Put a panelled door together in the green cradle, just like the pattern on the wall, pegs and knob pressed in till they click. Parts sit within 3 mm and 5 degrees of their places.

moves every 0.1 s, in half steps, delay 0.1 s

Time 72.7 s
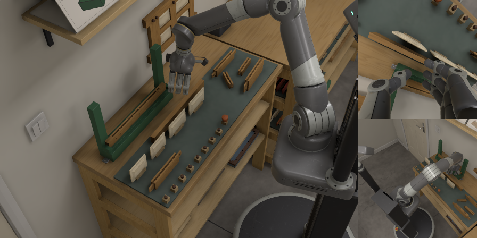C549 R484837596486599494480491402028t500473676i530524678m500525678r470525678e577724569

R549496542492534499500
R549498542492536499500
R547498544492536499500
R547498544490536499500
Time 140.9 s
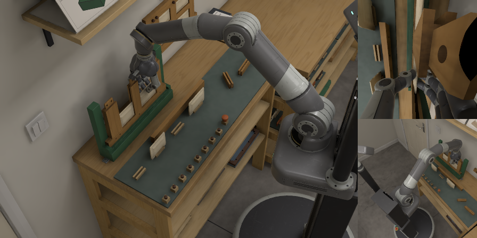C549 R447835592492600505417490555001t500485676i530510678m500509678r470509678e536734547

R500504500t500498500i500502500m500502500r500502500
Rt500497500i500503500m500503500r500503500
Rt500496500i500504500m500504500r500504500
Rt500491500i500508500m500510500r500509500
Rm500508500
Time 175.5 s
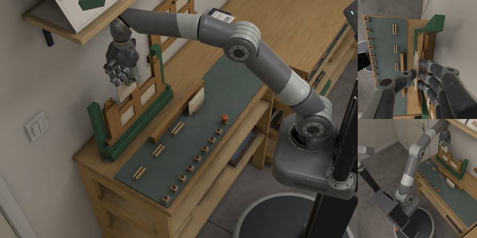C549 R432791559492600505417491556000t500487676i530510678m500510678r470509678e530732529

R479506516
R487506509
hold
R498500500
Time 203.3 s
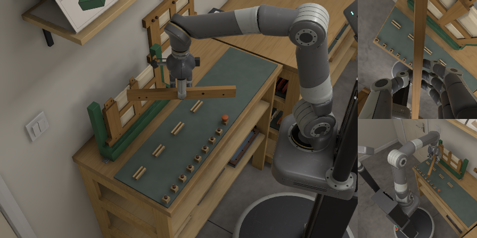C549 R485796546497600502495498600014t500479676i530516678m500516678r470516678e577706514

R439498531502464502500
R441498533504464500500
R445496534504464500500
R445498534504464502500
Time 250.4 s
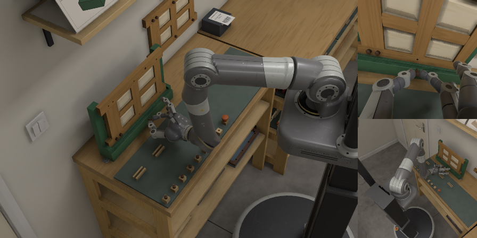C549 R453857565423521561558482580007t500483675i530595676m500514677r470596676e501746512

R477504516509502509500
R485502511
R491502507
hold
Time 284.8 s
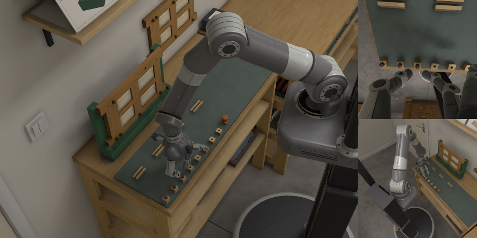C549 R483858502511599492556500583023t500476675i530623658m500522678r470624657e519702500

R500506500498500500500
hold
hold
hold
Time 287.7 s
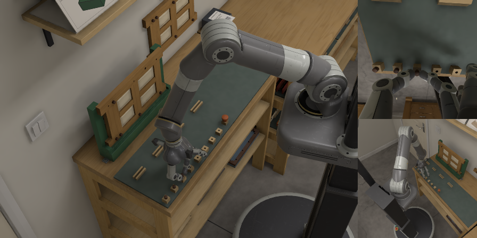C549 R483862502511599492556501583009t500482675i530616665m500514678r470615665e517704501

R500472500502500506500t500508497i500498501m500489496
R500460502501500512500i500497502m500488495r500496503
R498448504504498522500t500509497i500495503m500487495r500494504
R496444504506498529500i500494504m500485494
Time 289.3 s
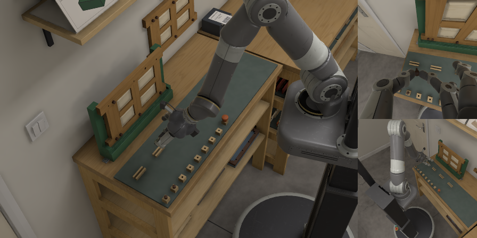C549 R463820513435574516537512592007t500483675i530594676m500513677r470595676e543677501

R447474530528504526500
R449478530530506524500
R447480530530508524500
R447484532530510522500
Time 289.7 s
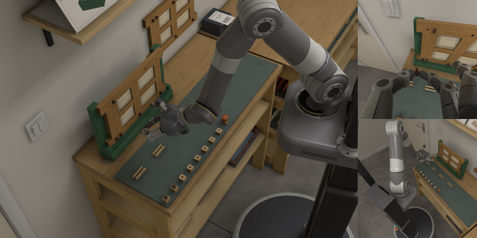C549 R452814520424556532538500592007t500483675i530594676m500513677r470594677e537683493

R447490532530512522500
R447494530528514522500
R447496532528516522500
R447498532526518522500
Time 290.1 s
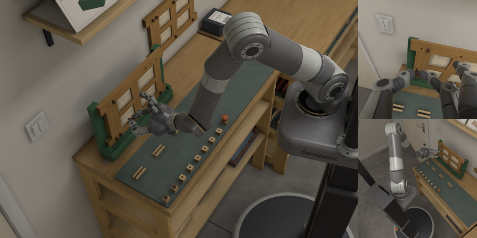C549 R440811527420535548547488587007t500483675i530594676m500513677r470594677e528696483

R449500530523516520500
R456502529519512516500
R464502523513508511500
R473502518508506507500
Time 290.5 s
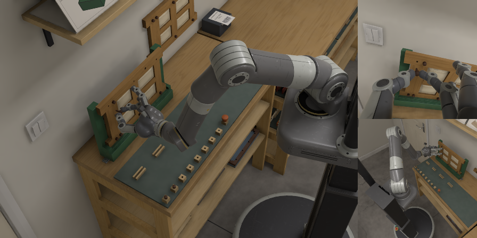C549 R429810534422516561558481579007t500483675i530594676m500513677r470594677e521710477

R483502513
R489502507
R496500504
hold
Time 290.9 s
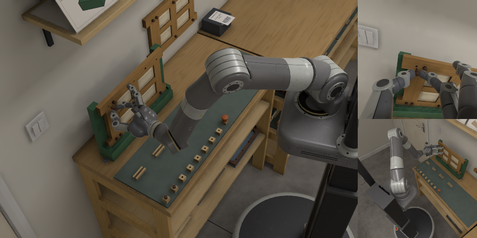C549 R426810537423513562560481578007t500483675i530594676m500513677r470594677e519712478

hold
R498500502
R496498504
R494498506
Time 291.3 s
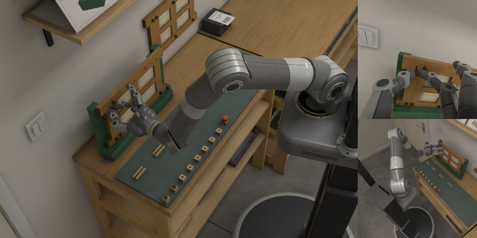C549 R425810537423513562560481578007t500483675i530594676m500513677r470594677e519712478

R494498506
R491500507
R491500507
R494500506
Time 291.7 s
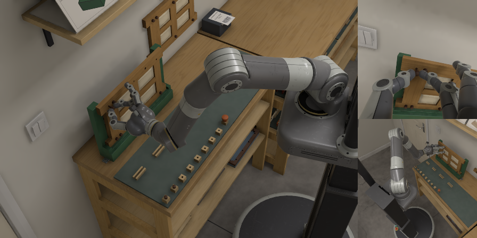C549 R423810538423513562560481578007t500483675i530594676m500513677r470594677e518713479

hold
hold
R496500502
R494500504t500508497m500489496
Rt500503499m500496499
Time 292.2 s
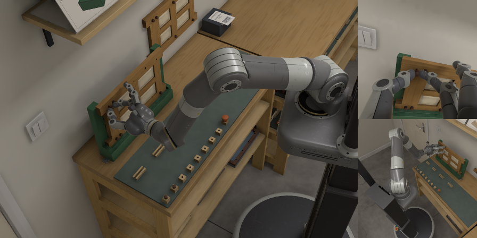C549 R423810539423513562560481578007t500483675i530594676m500513677r470594677e518713479

Rt500499500m500501500
Rt500498500m500502500
hold
Rt500499500
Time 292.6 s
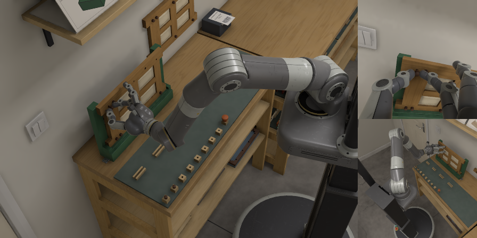C549 R423810539423513562560481578010t500481675i530594676m500515677r470594677e518713479

R502498502i500502499m500502501r500502499
R513498493
R525500484m500503501
R521500486
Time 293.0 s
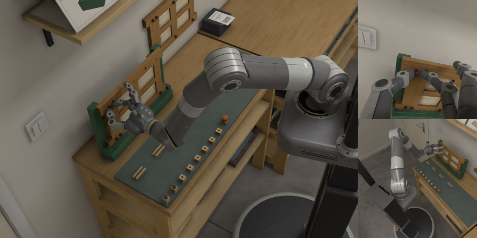C549 R424810538423513562560481578013t500480675i530596675m500516678r470596676e519712478

Ri500513493r500514492
Ri500517491r500519489
Rt500503501i500526483m500495500r500526482
Rt500504501
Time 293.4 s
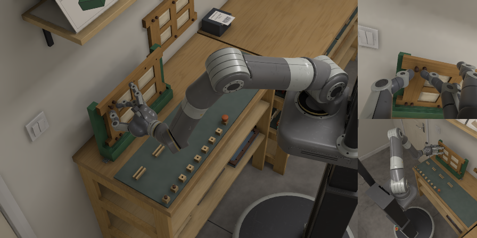C549 R426810537423513562560481578014t500480675i530609668m500517678r470610668e519712478

Rt500504500m500494500
Rt500506500m500494500
Rt500506500m500494500
Rt500505500
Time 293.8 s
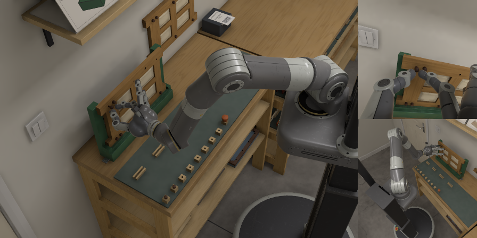C549 R426810537423513562560481578002t500485676i530624657m500510678r470624657e519712478

Rt500501499m500498499
R498500502t500504498i500499501m500493497r500499502
R496500502t500508496i500493505m500487494r500495504
R492500505i500493506r500493506
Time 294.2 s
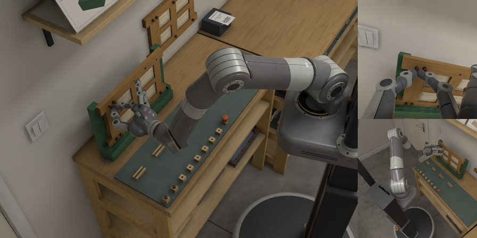C549 R426810537423513562560481578000t500488676i530624658m500507678r470624657e519712478

R487500509t500503499i500492506m500495498r500492506
R483498513t500505498i500492506m500492497r500492506
R481498515i500492506r500493505
R481498515t500505499i500495503m500492497r500495504
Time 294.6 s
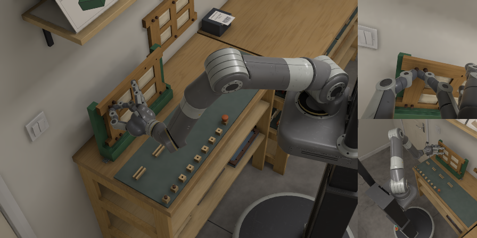C549 R424810538423513562560481578000t500489675i530614666m500507678r470615665e518713479

R481498515i500498501
R485498511i500501499r500499501
hold
hold
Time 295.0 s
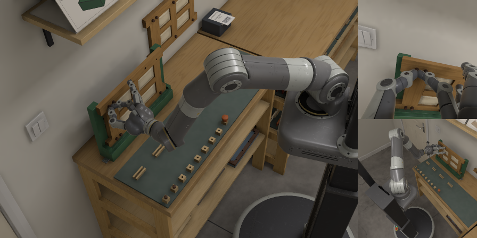C549 R423810539423514562560481578000t500489675i530611667m500508678r470611668e518713479

R494498506t500502499m500496498
R500498500t500499500i500499501m500499500
R515498489498498500500t500498500m500501500
R532498478494496496500t500497500m500503500
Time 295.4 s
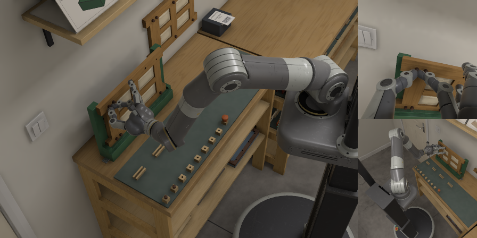C549 R424810538423514562559481578000t500488676i530611668m500509678r470611668e519712479

R545500469489492491500t500490500i500506495m500511500r500506495
R551502466483488487500t500488500i500510492m500513500r500510493
R549504466477486482500i500511492r500511492
R547506466474486480500r500507494
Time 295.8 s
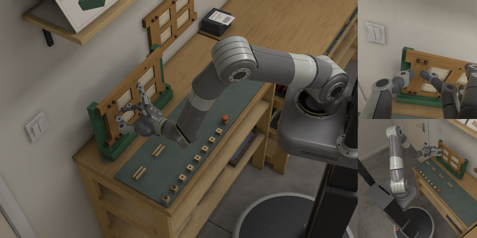C549 R434811530420528553551486585019t500478676i530619661m500520678r470621661e525700482

R547510464472486478500i500505496r500503497
R547514464472486478500r500502498
R545518463470486478500r500502498
R543520461470488476500
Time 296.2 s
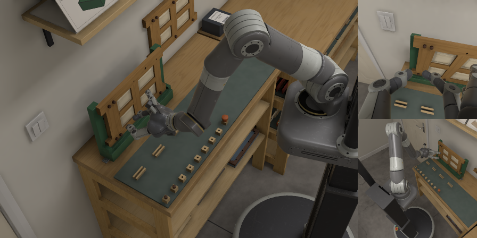C549 R445815522422550536541497591023t500475676i530624657m500522678r470624658e533687491

R543522461470492476500r500501499
R543524459470494476500
R541528459470496474500
R539530459472498472500
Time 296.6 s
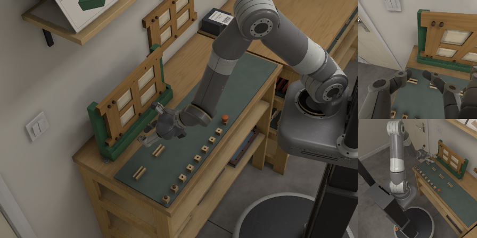C549 R454820512431570520537510592023t500475676i530624657m500522678r470624657e539680499

R539532461474500470500
R537534461476502468500
R535538461479504466500
R533540462481504466500
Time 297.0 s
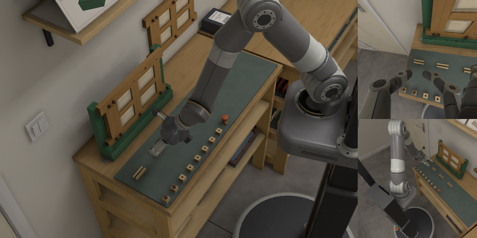C549 R463828504450586508542517589023t500475676i530624657m500522678r470624657e540679501

R529542462483506465500
R527544466485506465500
R525546468487504463500
R522548474489504463500e463544461
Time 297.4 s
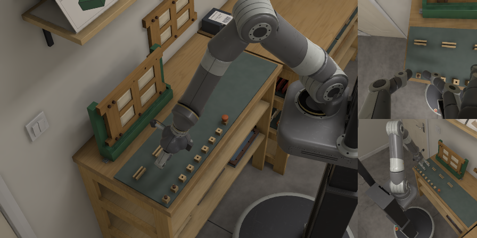C549 R470838496474597499550514585023t500475676i530624657m500522678r470624657e536685492

R518552477491504463500
R514554481493504463500
R509554485493502465500
R507552491494500471500
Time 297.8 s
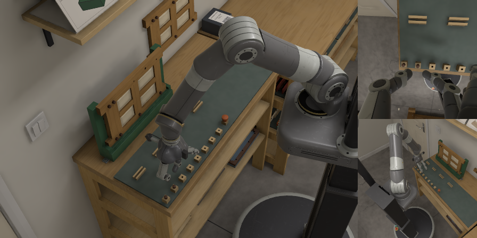C549 R474850491501600494556505583023t500475676i530624657m500522678r470624657e526697486

R504546496496500480500
R500536498497500488500
R500524498
R500514498
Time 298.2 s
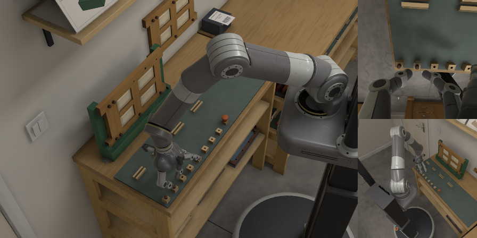C549 R475858490512599492556500583023t500475676i530624657m500522678r470624657e519707485

R500506500
hold
hold
hold
R502504500
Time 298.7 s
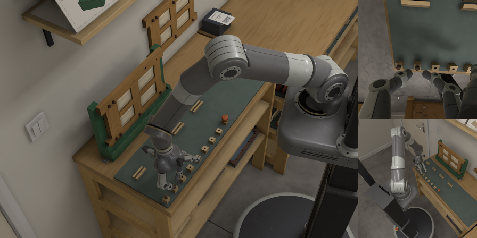C549 R475859490511599492556500583023t500475676i530624657m500522678r470624657e519707486

R502510500
R500516500
R500520502
R502520502
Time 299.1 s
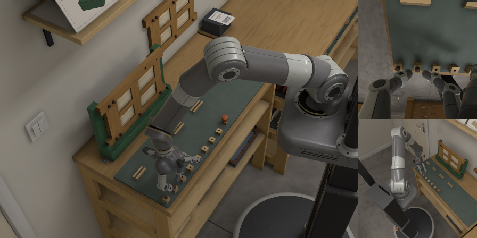C549 R475862490512599492556500583023t500475676i530624657m500522678r470624657e517709486

R500518500
R500510500
R500506500
hold
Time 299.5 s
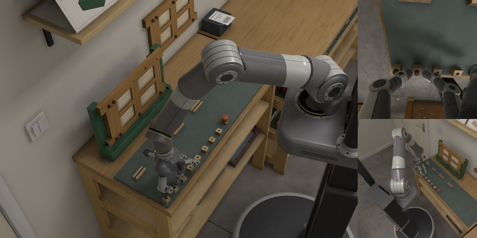C549 R475865491511599492556500583023t500475676i530624657m500522678r470624657e516711486

hold
Rt500504500m500496500
Rm500495500
Rt500504500m500495500
Rt500504500m500495500
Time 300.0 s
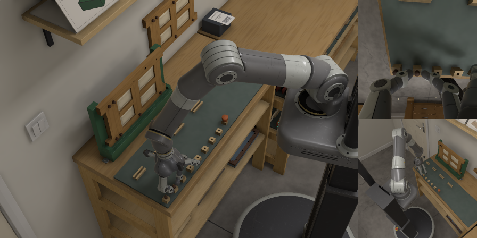C549 R475865490511599492556500583016t500479676i530624657m500518678r470624657e516712486

Rt500504500m500495500
Rt500499500m500499499
Rt500503499i500498502m500493497r500498502
Rt500504498i500494505m500492496r500495505
Ri500493506r500493506
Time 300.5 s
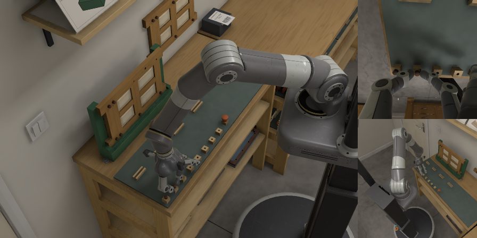C549 R475865491511599492556500583011t500481675i530622659m500515677r470623658e516711486

R500498500i500494505m500494499r500493505
R500494500i500494504m500495499r500497503
R500490500t500504499m500494499r500495503
R500484500t500505499i500495503m500493498r500494504
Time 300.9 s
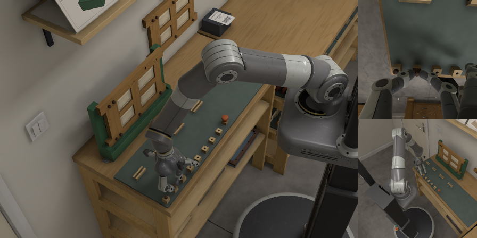C549 R475864491511599492556500583009t500481675i530614665m500514677r470617664e517711486

R500480500t500506498i500495504m500492497r500494504
R500478500502500502500t500507498i500494504m500490496r500494504
R502468504504500506500i500493504m500489496r500493504
R501456508505500512500t500508497i500494503m500488495r500493504
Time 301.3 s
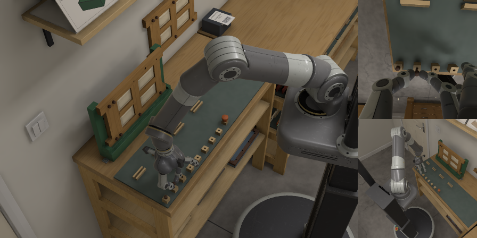C549 R475859491509599493556501583008t500482675i530607670m500514678r470608669e520706485

R503442516511500519500t500509497i500494503m500487495r500494504
R504434526514498525500i500495503m500486494r500494503
R501432534516496529500t500510496i500494503m500484493r500494503
R501436544518496531500i500494503r500494503
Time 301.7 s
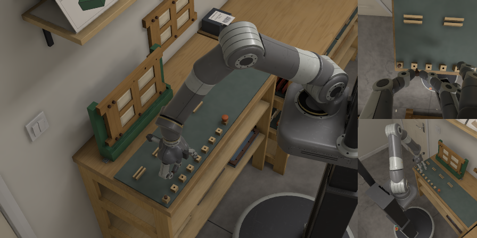C549 R475845496491600502554504584007t500483675i530601673m500514677r470600673e532692484

R498442552520498532500
R497446558522498532500i500496502r500496502
R497450560522496532500
R495454564522496532500
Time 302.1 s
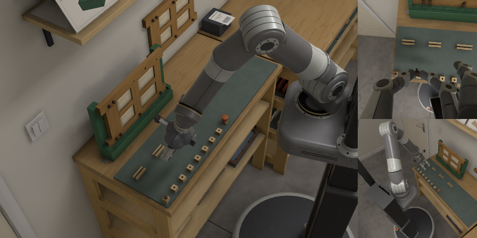C549 R474832509467593515551504586007t500483675i530596675m500514677r470596676e543682485

R493460570524496530500
R491464569526498530500
R489466567526498530500e503504486
R489466569526498528500
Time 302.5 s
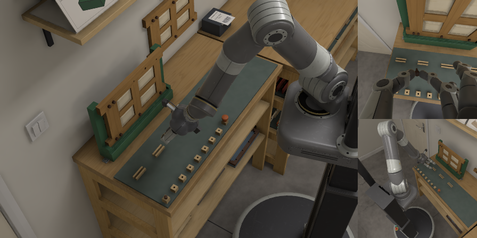C549 R471823524446579529548500588007t500483675i530595676m500514677r470595676e546679485

R486470571528500528500
R482472575528502528500
R478476573528502528500
R476478572530504526500
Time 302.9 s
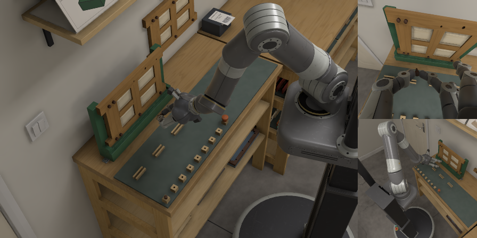C549 R467816540432559543548493587007t500483675i530595676m500514677r470595676e541684483

R472480572530504526500
R468484570528504528500
R463488567528506528500e435590465
R459492565528508526500
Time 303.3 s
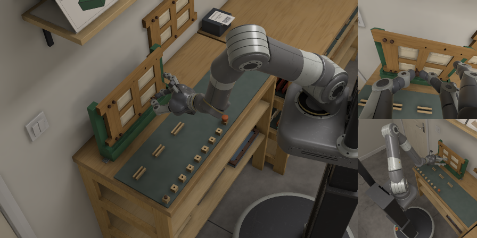C549 R460812556424535555553485583007t500483675i530595676m500514677r470595676e528699477

R455496557524506524500
R456498549521506520500
R463500539515506513500
R472502526507504509500
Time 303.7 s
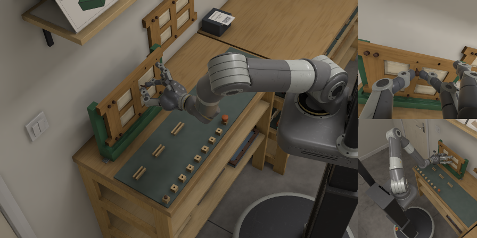C549 R450810567423515562559481578007t500483675i530595676m500514677r470595676e519715475

R481500515504500504500
R489500509
hold
R498502500
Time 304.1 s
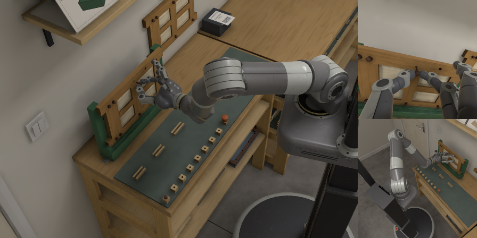C549 R448810569423513562559481578007t500483675i530595676m500514677r470595676e517717476

hold
hold
R498500502
R496498504
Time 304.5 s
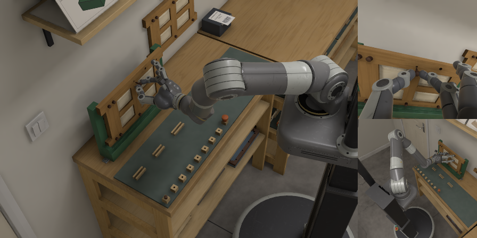C549 R447810569423513562559481578007t500483675i530595676m500514677r470595676e517718476

R494498506
R494500506
R491500507
R492500505
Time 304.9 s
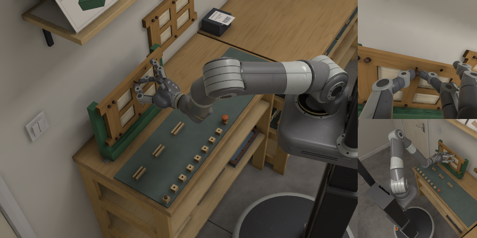C549 R446810570423513562560481578007t500483675i530595676m500514677r470595676e516718477

R494500504
R496500504
hold
hold
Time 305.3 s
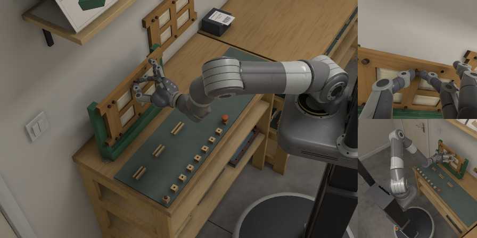C549 R445810571423513562559481578007t500483675i530595676m500514677r470595676e516718478

hold
R498500502
R496500504t500508497m500488495
R496500504t500503499m500496499
Rt500499500m500501500
Rt500498500m500501500
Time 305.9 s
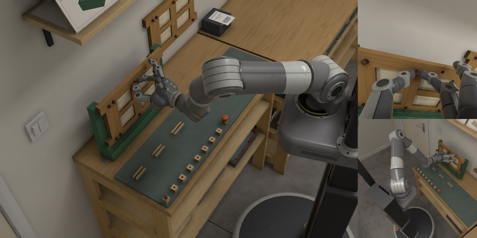C549 R444810571423513562559481578008t500483675i530595676m500515678r470595676e516718478

R500500500
R513500493
R525500484
R519500485
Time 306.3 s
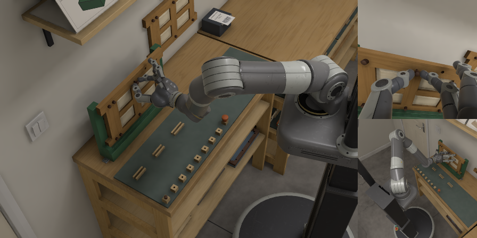C549 R445810570423513562559481578012t500481675i530595676m500516678r470595676e516718477

R506500494i500511495m500502500r500511494
Ri500520489r500519489
Rt500502501i500527482m500497501r500528482
Rt500503501
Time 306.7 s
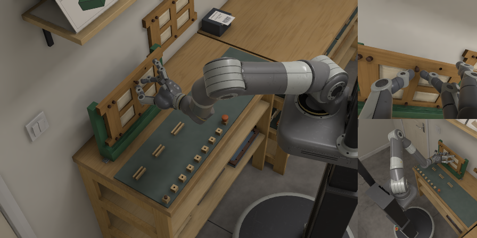C549 R447810569423513562559481578013t500481675i530609669m500517678r470609669e517717476

Rt500503501i500511491m500495500
Rt500505500m500494499
Rt500505500m500494500
Rt500505500m500495500
